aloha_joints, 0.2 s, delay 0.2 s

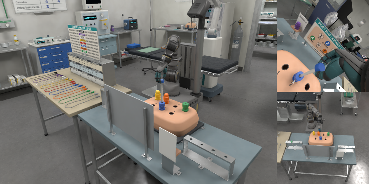R joints -19 -10 17 101 -21 60 42, 403 200 316, 0 0 -100, 100 0 0, 23, tips 11 20 104, 20 55 105, 5 55 106. Torso joints 472. Base. Camera 1272 984 757, -60 -69 -40, -74 67 -4
[-0.333, -0.170, 0.289, 1.755, -0.365, 1.041, 0.733, 0.28, 0.011, 0.020, 0.104, 0.020, 0.055, 0.105, 0.005, 0.055, 0.106, 0.472, 0.000, 0.000, 0.000]

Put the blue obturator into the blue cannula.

[-0.332, -0.173, 0.290, 1.782, -0.370, 1.018, 0.743, 0.10, 0.013, 0.037, 0.100, 0.019, 0.048, 0.103, 0.005, 0.047, 0.103, 0.472, 0.000, 0.000, 0.000]
